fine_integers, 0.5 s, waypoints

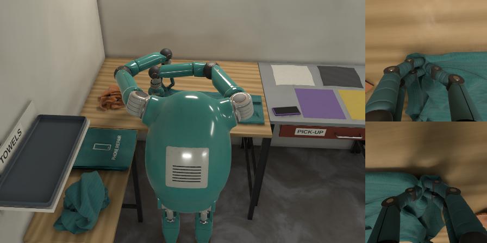R 385 195 838, -1 0 -100, 9 100 0, 1, tips 0 -17 145, 12 2 146, -12 0 146. L 590 157 838, 1 1 -100, -13 -99 -1, 0, tips 0 6 145, 12 -12 145, -12 -8 147. Base. Camera -1245 -33 2074, 77 4 -63, 5 -100 0
38514,19473,83763,-1475,-31270,56,61,0,-1673,14519,1152,209,14577,-1151,-14,14604,59011,15670,83766,-31285,2102,-139,0,0,637,14459,1151,-1219,14508,-1152,-777,14684,0,0,0

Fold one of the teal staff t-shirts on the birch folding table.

38218,18373,87604,-982,-31233,-1024,0,0,826,13290,1151,-1507,13635,-1151,-1828,13596,58849,14751,87581,-30647,1460,-31,0,0,-1722,13094,1151,437,13810,-1152,1257,13643,7,-24,1
